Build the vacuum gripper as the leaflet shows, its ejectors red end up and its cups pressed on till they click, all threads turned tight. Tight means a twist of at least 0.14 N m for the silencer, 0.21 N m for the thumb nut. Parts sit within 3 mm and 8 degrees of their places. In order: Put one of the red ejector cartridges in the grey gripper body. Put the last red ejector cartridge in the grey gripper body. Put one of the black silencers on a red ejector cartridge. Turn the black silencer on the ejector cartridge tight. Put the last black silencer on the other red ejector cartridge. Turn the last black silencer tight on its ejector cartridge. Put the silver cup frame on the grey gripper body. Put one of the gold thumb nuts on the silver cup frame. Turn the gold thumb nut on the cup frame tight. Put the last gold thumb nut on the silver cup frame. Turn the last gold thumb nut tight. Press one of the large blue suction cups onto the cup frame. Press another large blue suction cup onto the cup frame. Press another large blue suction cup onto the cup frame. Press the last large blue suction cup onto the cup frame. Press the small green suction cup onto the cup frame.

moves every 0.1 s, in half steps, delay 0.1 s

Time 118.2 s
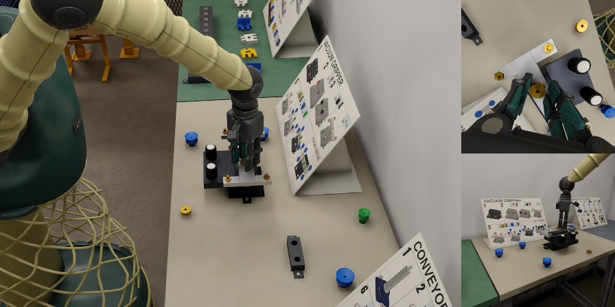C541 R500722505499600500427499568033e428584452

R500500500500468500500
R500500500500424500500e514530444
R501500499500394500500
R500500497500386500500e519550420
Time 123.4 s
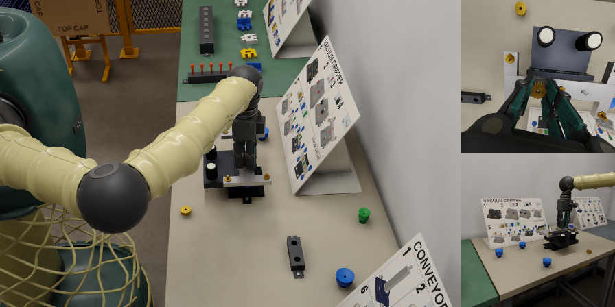C541 R499723505499600500525501597025e444649400

R500502503500606500500e498480507
R500502503500606500500e497486503
R500502503500606500500
R500502503500604500500e497476508
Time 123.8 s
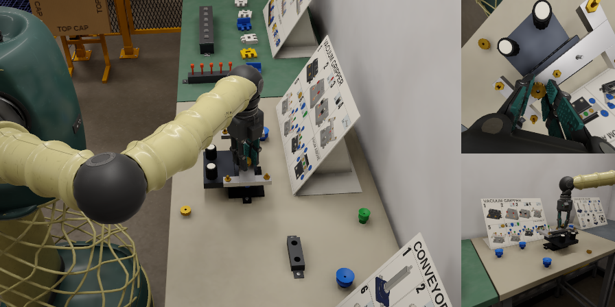C541 R499723505499600500586501550025e444645401

R500502503500604500500e497480506
R500502503500606500500
R500502503500606500500e497478508
R500502503500606500500
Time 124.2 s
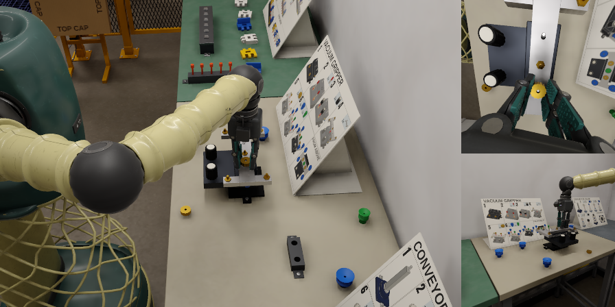C541 R499723505499600500597501474025e443639403

R500502503500606500500e495476510
R500502503500606500500
R500502503500604500500e495474510
R500502503500604500500e495474510
